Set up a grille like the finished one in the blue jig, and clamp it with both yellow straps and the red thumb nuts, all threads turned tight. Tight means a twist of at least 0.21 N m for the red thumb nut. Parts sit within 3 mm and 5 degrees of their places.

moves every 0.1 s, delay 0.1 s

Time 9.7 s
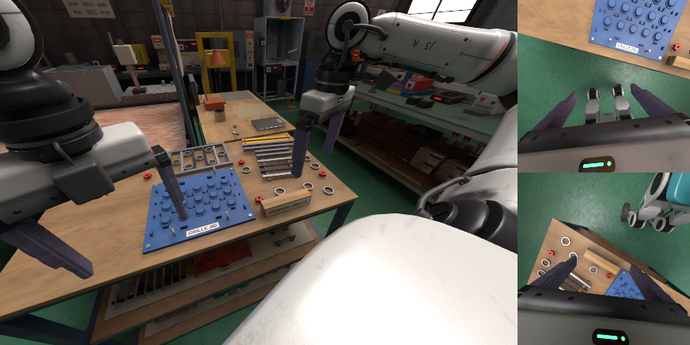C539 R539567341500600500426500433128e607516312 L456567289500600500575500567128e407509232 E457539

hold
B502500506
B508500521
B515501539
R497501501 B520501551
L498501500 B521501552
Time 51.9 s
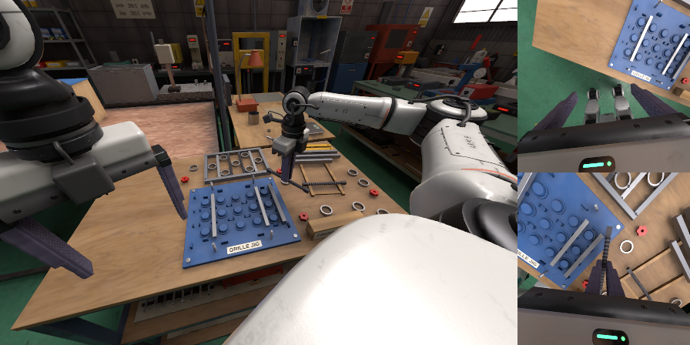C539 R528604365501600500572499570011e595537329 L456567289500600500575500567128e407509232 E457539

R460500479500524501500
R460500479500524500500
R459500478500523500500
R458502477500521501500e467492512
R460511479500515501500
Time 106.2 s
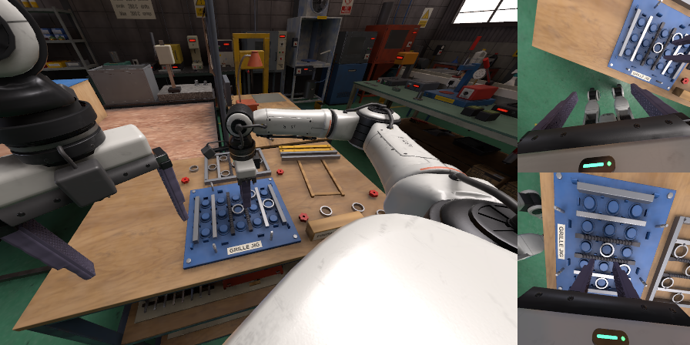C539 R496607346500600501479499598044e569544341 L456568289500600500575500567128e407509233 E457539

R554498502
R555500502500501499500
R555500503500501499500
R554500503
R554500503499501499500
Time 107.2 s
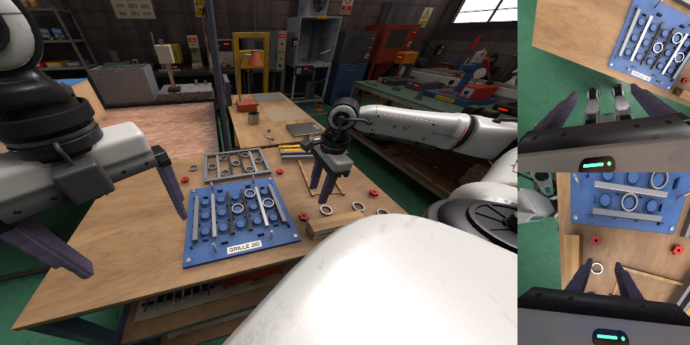C539 R555605348499600501483499599054e616538307 L456567289500600500575500567128e407509232 E457539

R555500503500502499500
R555500503
R553503503
R550508503
R540513502500501499500e505500481
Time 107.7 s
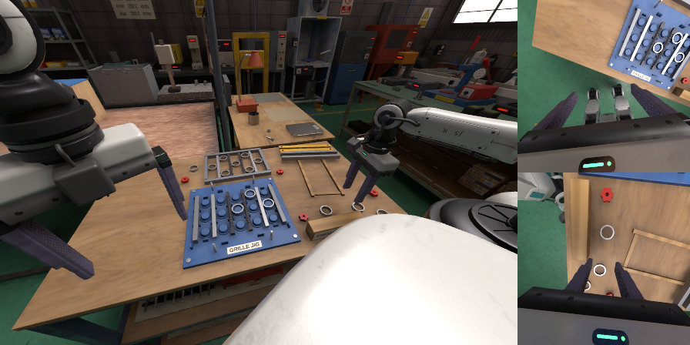C539 R585607349499600500485500599054e625537286 L456568289500600500575500567128e407509232 E457539

R523517501e502504492
R509516501
R502510501
R500505500
hold
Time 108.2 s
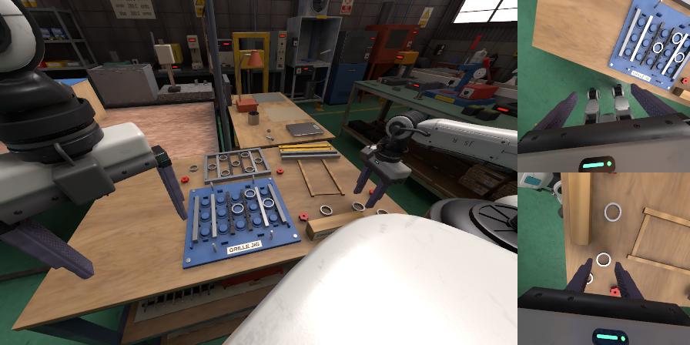C539 R594614349500600500486500599054e626537281 L456567289500600500575500567128e407509232 E457539

hold
hold
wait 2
R500504500
R500509499
R500516499
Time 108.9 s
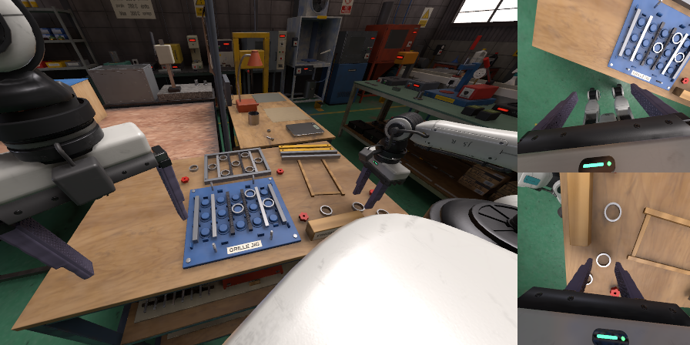C539 R594615349500600500486500599054e626537282 L456567289500600500575500567128e407509232 E457539

R500520500
R500519500
R500515500
R500509500
R500504500
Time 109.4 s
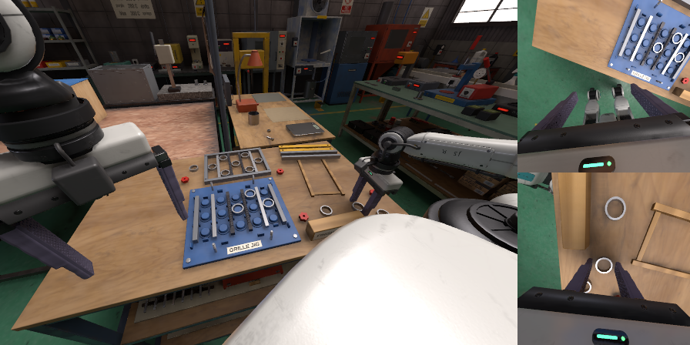C539 R594624349500600500486500599054e626537283 L456567289500600500575500567128e407509232 E457539

hold
hold
R500500500500500500460
R500500500500500500460
R500500500500500500460
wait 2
R500500500500500500460
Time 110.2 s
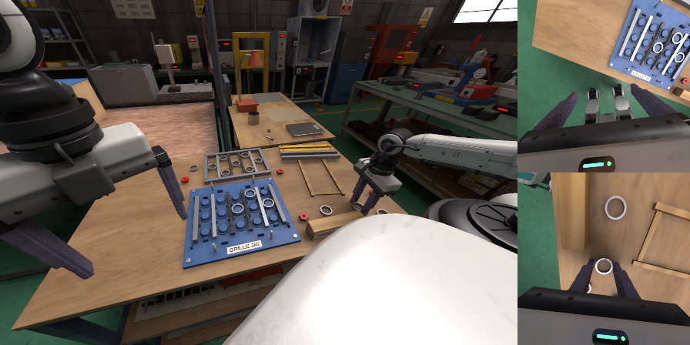C539 R594624349500600500486500599040e626537284 L456567289500600500575500567128e407509232 E457539

R500499500
R500495500
R500489500e501502497
R500478500e501501495
R497469500e501498495
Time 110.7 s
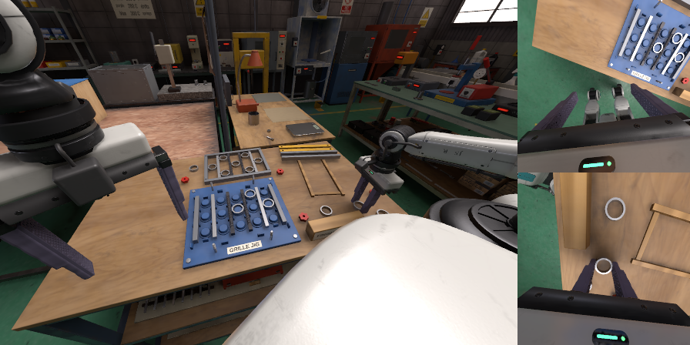C539 R594621349500600501486500599039e626537283 L456568289500600500575500567128e407509232 E457539

R486464497e499499502
R472463495499499499500e498498509
R459476493500498498500e494499520
R449491490500499497500e493501526
R445498490500499498500e488502534
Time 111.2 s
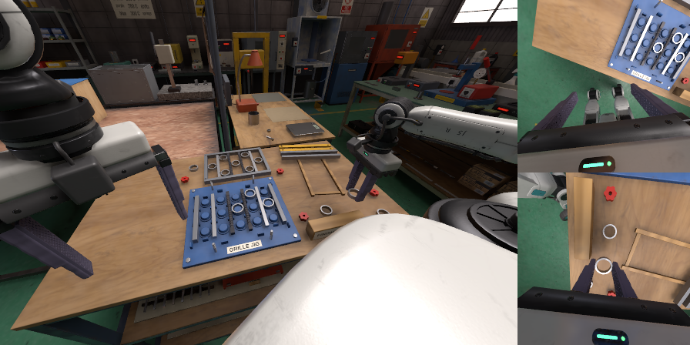C539 R580605347503600501484500599039e625536286 L456567289500600500575500567128e407509232 E457539

R445500490500499498500e484504540
R445500490500499498500
R445500490501498498500
R445501489500498498500
R445500490500499498500
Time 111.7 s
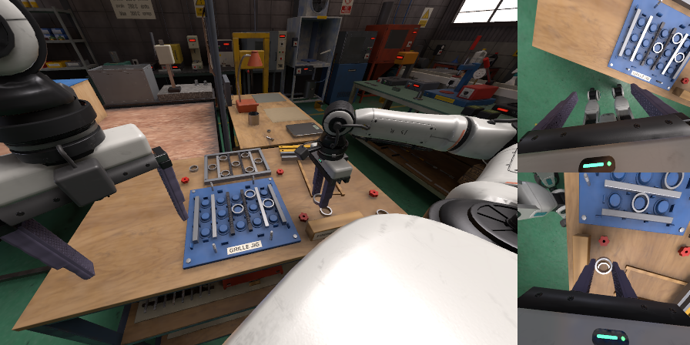C539 R547605341508600502481500598039e611539314 L456568289500600500575500567128e407509232 E457539

R445500490500499498500
R445500490501499498500
R444500490501499498500
R445501490501499498500
R449509490
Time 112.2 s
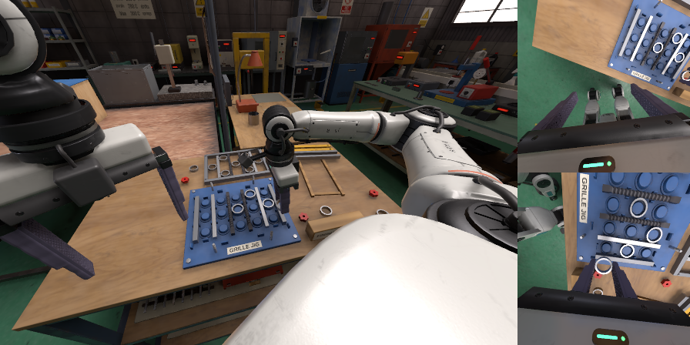C539 R519605337513599503480500598039e589543333 L456568289500600500575500567128e407509232 E457539

R455518491500499500500
R471523494
R488522498
R498515500
R500507500
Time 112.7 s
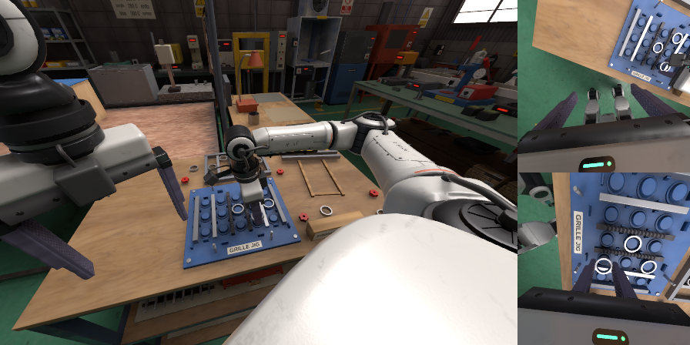C539 R503615334514599503479500598039e569548341 L456568289500600500575500567128e407509232 E457539

R500502500
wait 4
R500500500
R500501500
R500503500
R499504500
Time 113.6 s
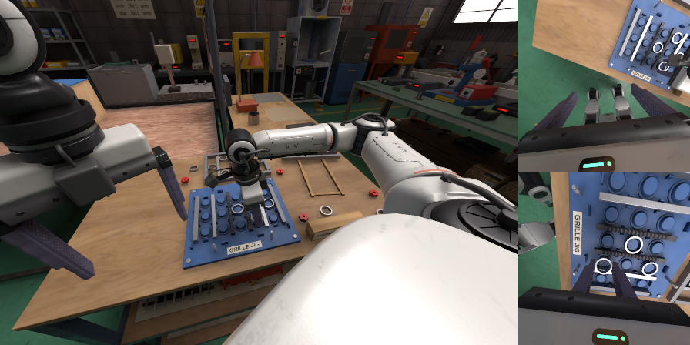C539 R503616334513599503479500598039e569549341 L456568289500600500575500567128e407509232 E457539

R499504500
R498503500
R499502500500500501500
R500503500499500504500
R500505500498500507500
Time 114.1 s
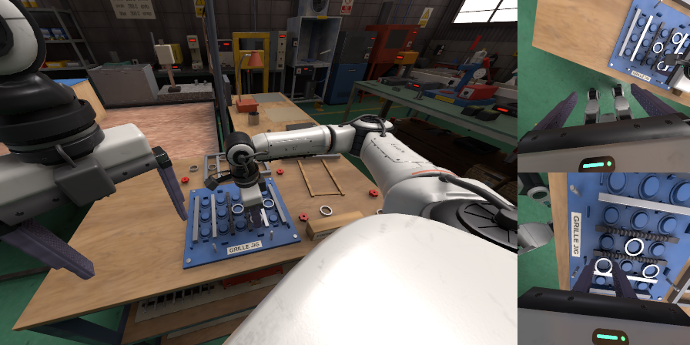C539 R503618334513599503479500598039e569550341 L456568289500600500575500567128e407509232 E457539

R500505500498500507500
R501504500499500507500
R501503500499500506500
hold
hold
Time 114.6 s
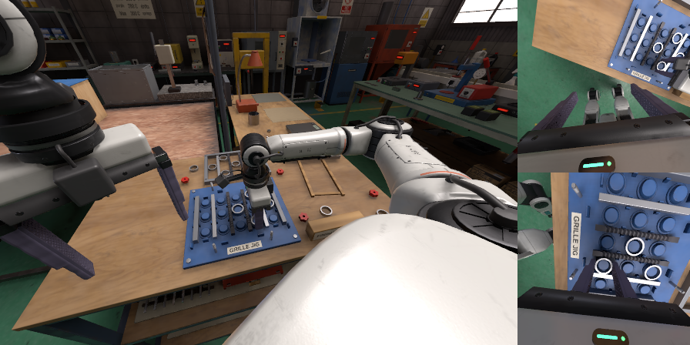C539 R503620334501600501479500598039e577550338 L456568289500600500575500567128e407509232 E457539

hold
R500500500500500500510
R500500500500500500505
hold
hold
hold
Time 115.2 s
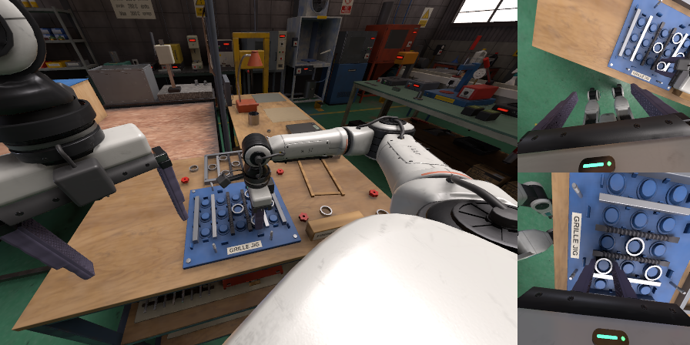C539 R503621334500600500479500598044e578550338 L456568289500600500575500567128e407509232 E457539

hold
R500498500
R500493500
R501484500
R504472501
R515469502500500500510
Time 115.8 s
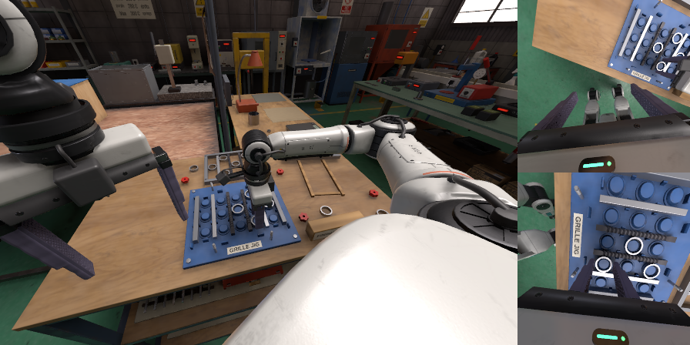C539 R503617334500600500479500598044e578549338 L456568289500600500575500567128e407509232 E457539

R533475503500501500500
R547485503500502500500
R553493504500502500500
R555499504499502499500
R555500504499502499500e547489459
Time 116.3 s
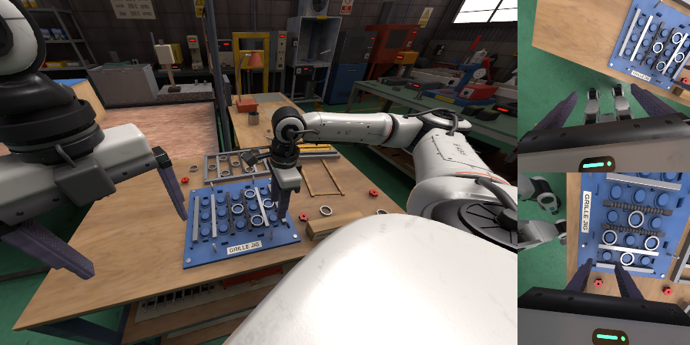C539 R522606335500600501481499598054e597542328 L456568289500600500575500567128e407509232 E457539

R555500505500503500500e544492455
R555500505500503500500
R554500504500502499500
R555501504500502499500
R555500505500503499500
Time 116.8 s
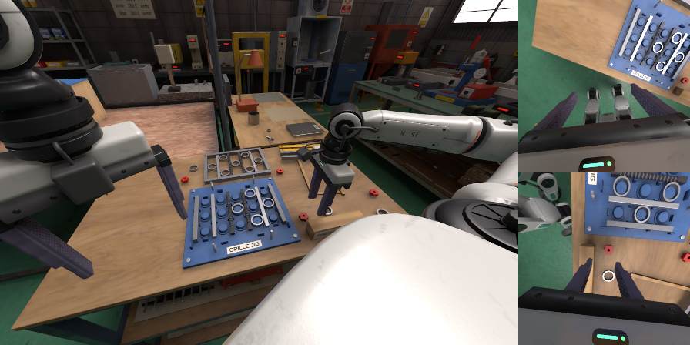C539 R552605337500600500485500599054e619536302 L456567289500600500575500567128e407509232 E457539

R555500505500503499500e516494456
R554500505500503499500e513498459
R554500505e509499464
R555500505500502500500e505496469
R555500504500502500500e503498474
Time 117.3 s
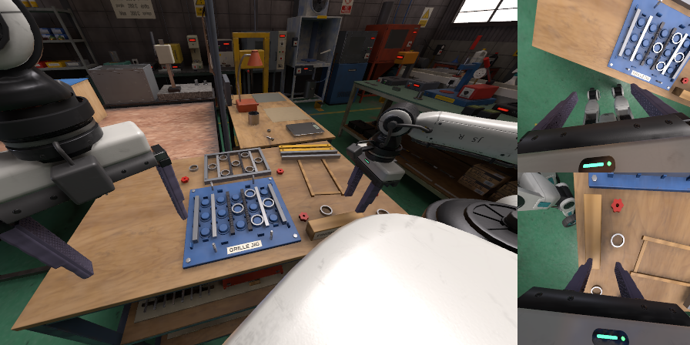C539 R582606339500600500490500600054e626534278 L456567289500600500575500567128e407509232 E457539

R554502504500502499500e502501480
R551508504
R541513504500501499500
R523517502
R509516501
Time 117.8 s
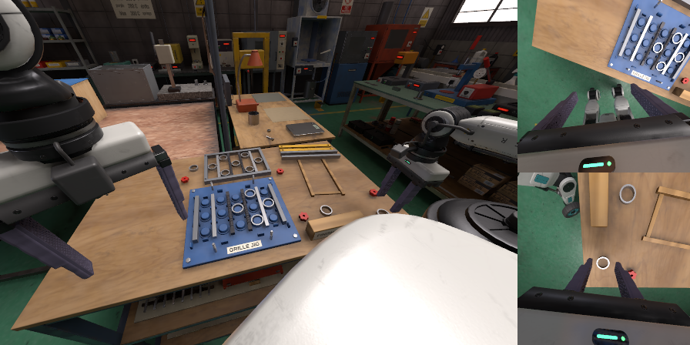C539 R610609340499600500493500600054e627534268 L456567289500600500575500567128e407509232 E457539

R502510501
R501504501
R500501500
hold
hold
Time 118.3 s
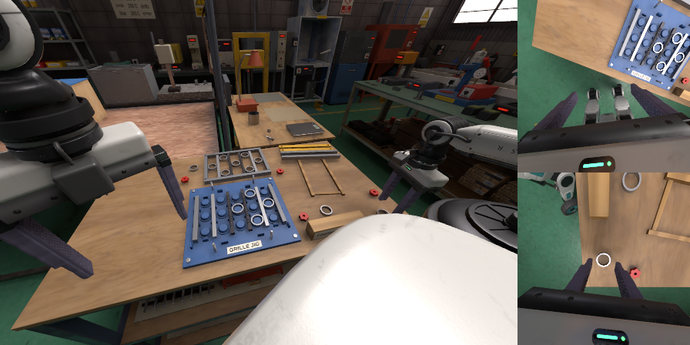C539 R611613341500600500493500600054e627534268 L456567289500600500575500567128e407509232 E457539

R500500500
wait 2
R500504500
R500509500
R500516500e500505502
R500521500e500507503
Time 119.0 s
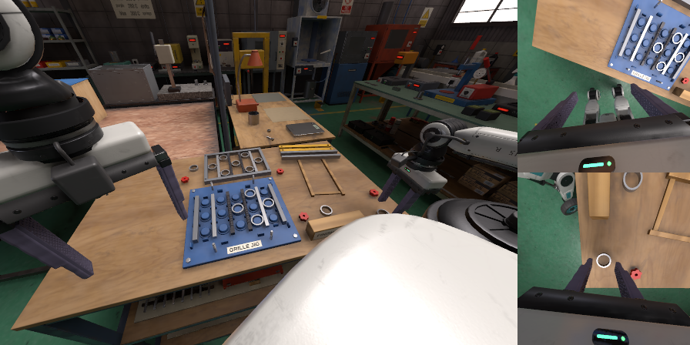C539 R611615341500600500493500600054e627534269 L456567289500600500575500567128e407509232 E457539

R500519500e500506503
R500514500e500503503
R499509500e500502502
R499504500
hold
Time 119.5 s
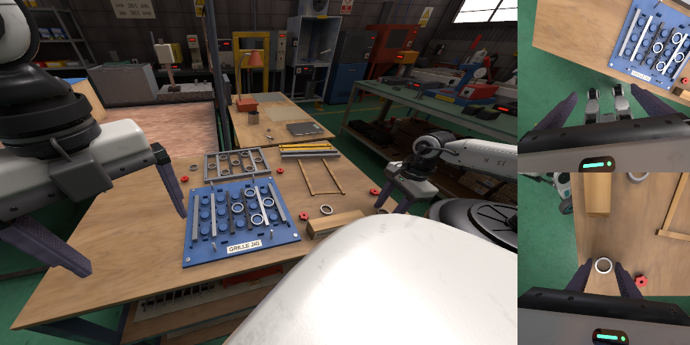C539 R611623341500600500493500600054e628536270 L456566289500600500575500567128e407508232 E457539

R501500500500500500460
R500500500500500500460
R500500500500500500460
hold
hold
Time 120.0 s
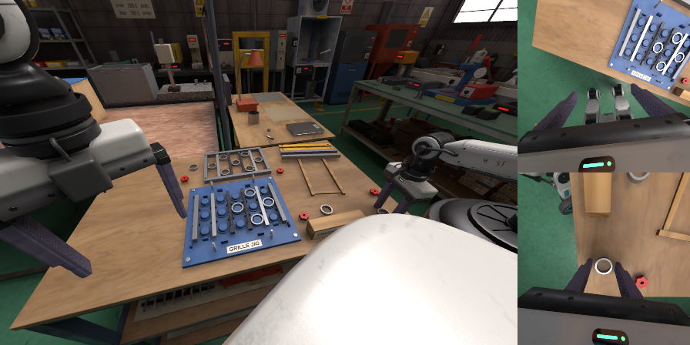C539 R611623340500600500493500600054e628536270 L456566289500600500575500567128e407508232 E457539

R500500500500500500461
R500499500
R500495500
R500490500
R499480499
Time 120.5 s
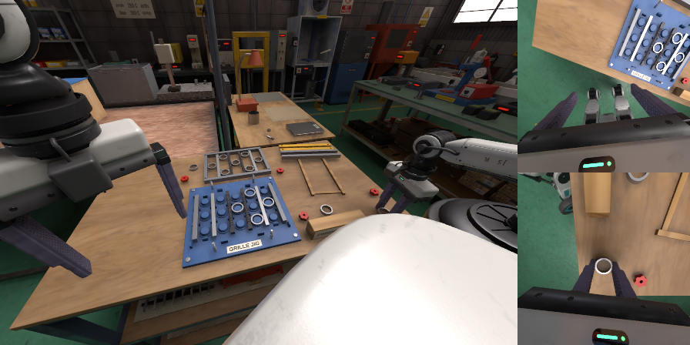C539 R611622341500600500493500600039e627536270 L456566289500600500575500567128e407508232 E457539

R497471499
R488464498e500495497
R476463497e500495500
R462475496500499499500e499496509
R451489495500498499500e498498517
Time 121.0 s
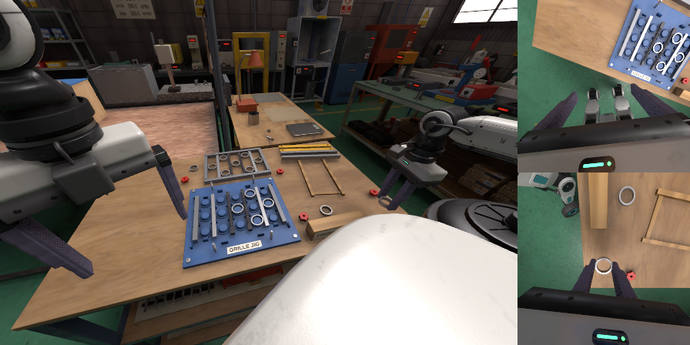C539 R601606340501600500493500600039e627533269 L456567289500600500575500567128e407509233 E457539

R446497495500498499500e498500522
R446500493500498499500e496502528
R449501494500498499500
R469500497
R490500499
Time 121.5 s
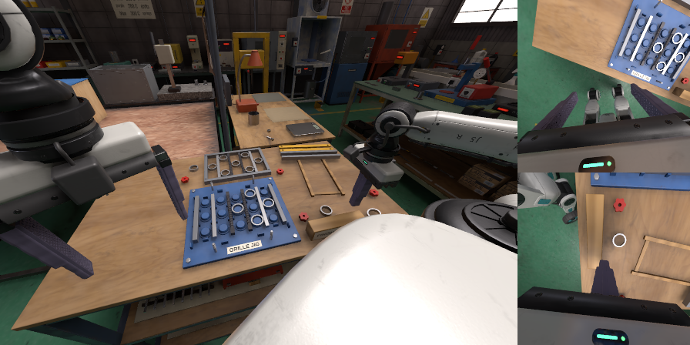C539 R576605337504600501489500599000e626533281 L456567289500600500575500567128e407509232 E457539

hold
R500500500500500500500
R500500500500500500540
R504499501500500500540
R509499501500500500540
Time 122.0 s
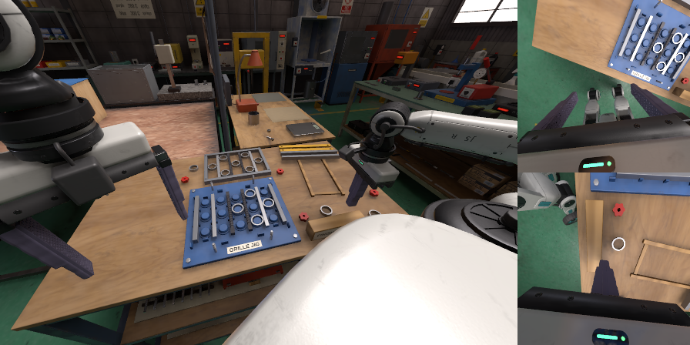C540 R576605337504600501489500599000e626533283 L456567289500600500575500567128e407509232 E457539

R518499502500500500540
R527500503500501501540
R537501504500502502522
R545501505500502502500e504501474
R544507505500502502500e503505479
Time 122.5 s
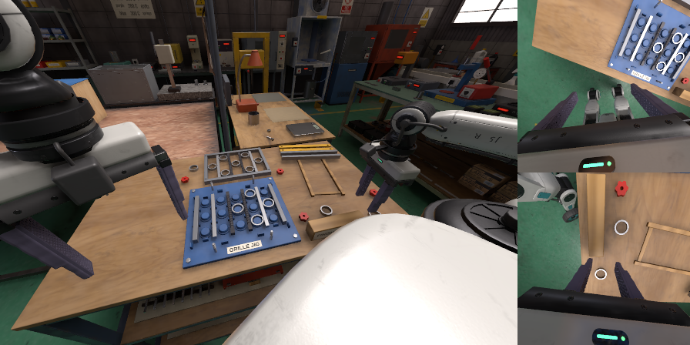C539 R590605339502600501491500600054e627532275 L456567289500600500575500567128e407509232 E457539

R539516504
R525519503500501500500
R511518502
R503512501
R500506500
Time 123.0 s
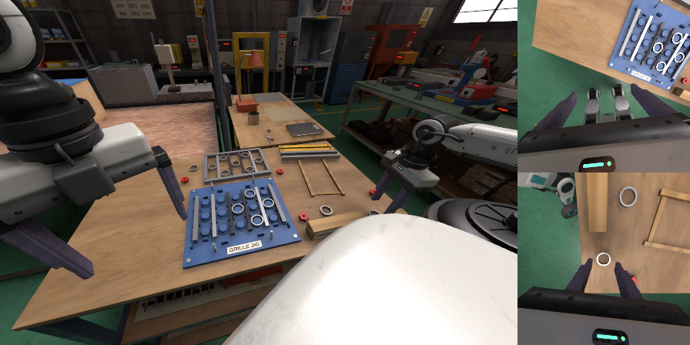C539 R604613340500600500493500600054e627534269 L456567289500600500575500567128e407509232 E457539

hold
hold
hold
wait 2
R500504500
R499509500
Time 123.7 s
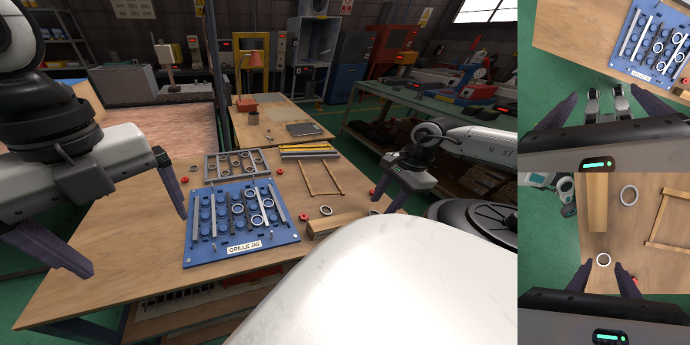C539 R604614340500600501493499600054e627534269 L456567289500600500575500567128e407509232 E457539

R499516500
R499521500e500506504
R500519500
R500514500
R500508500
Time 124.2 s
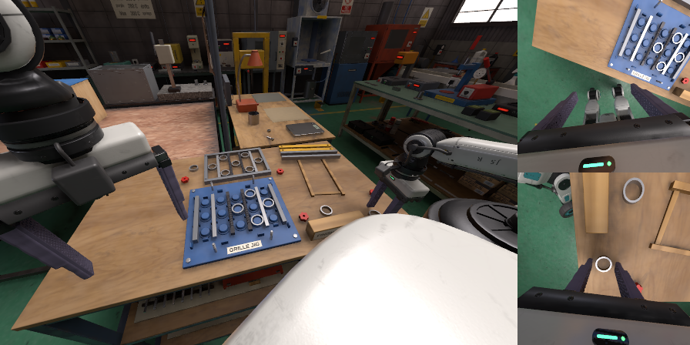C539 R604622340500600500493500600054e627536271 L456567289500600500575500567128e407509232 E457539

R500504500
hold
hold
R500500500499500500460
R500500500499500500460
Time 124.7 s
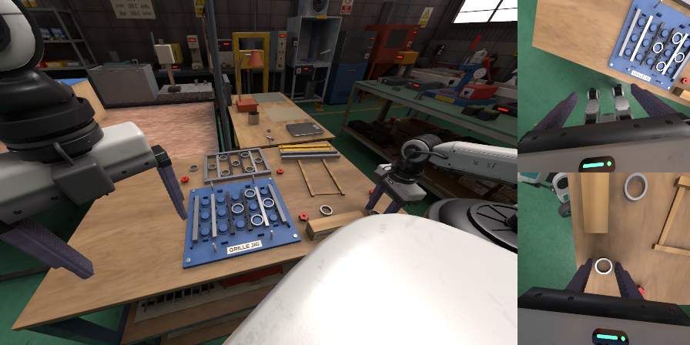C539 R604624340500600500493500600054e627536271 L456567289500600500575500567128e407509232 E457539

R500500500500500500460
R500500500500500500460
R500499500
R500495500
R500489500
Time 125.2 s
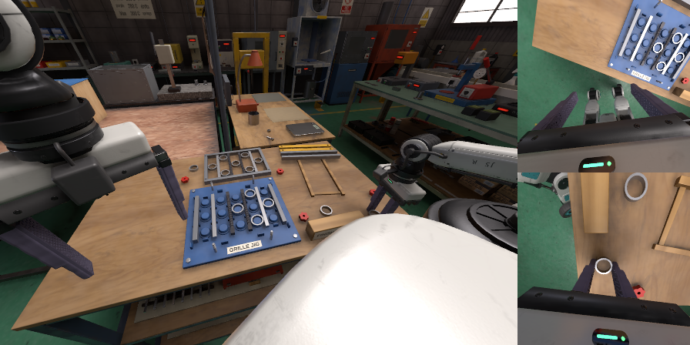C539 R604624340500600500493500600038e627536272 L456567289500600500575500567128e407509232 E457539

R499479500
R497470499e501497492
R486464498e500496497
R473464497500499500500e500496502
R459476495500498499500e498496514
